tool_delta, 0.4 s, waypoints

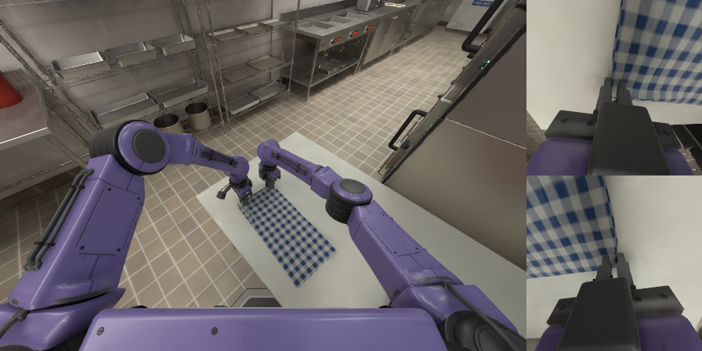R 31 674 473, 4 100 -6, -59 8 80, 14. L -84 674 387, 6 100 -8, 59 -10 -80, 13. Base. Head 0 52. Camera 688, 0 79 62, 100 0 0

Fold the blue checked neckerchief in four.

R500495504504500500498 L500504504496500501498 B500500500
